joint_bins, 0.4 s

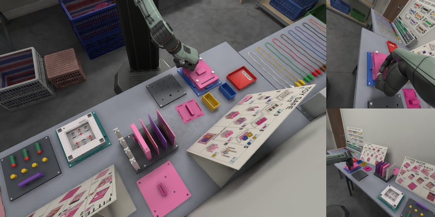R joints -17 -3 91 35 -77 -75, 406 227 46, -1 -1 -100, 5 100 -1, 0, tips 23 42 129, 25 67 131, 8 53 79, -13 50 71. Torso joints 819. Base. Camera 988 53 770, -45 5 -89, 9 100 1

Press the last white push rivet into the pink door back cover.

128 129 124 128 131 126 0 128 128 128 128 128 128 128 128 128 128 128 128 128 128 128 128
